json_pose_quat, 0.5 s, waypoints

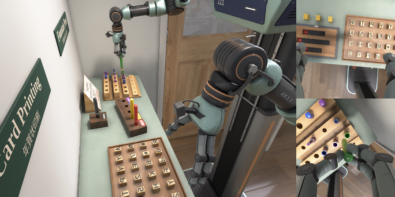R 393 -592 184, -4 -8 -100, -64 -77 9, 2, tips 0 -10 144, 12 9 146, -12 9 146. L 401 264 269, 37 0 -93, 0 -100 0, 126, tips 0 75 145, 12 -74 147, -12 -74 147. Base. Camera 567 527 625, -25 -79 -56, -95 30 0
{"right": {"position": [0.393, -0.592, 0.184], "rotation": [0.043, 0.939, -0.340, -0.007], "gripper": 0.002, "thumb": [0.000, -0.010, 0.144], "index": [0.012, 0.009, 0.146], "middle": [-0.012, 0.009, 0.146]}, "left": {"position": [0.401, 0.264, 0.269], "rotation": [0.001, 0.982, -0.001, 0.189], "gripper": 0.126, "thumb": [0.000, 0.075, 0.145], "index": [0.012, -0.074, 0.147], "middle": [-0.012, -0.074, 0.147]}, "base": [0.000, 0.000, 0.000]}

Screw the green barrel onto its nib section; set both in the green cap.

{"right": {"position": [0.389, -0.602, 0.184], "rotation": [0.042, 0.945, -0.323, -0.007], "gripper": 0.000, "thumb": [0.000, 0.006, 0.136], "index": [0.012, -0.005, 0.139], "middle": [-0.012, -0.005, 0.140]}, "left": {"position": [0.402, 0.264, 0.268]}}
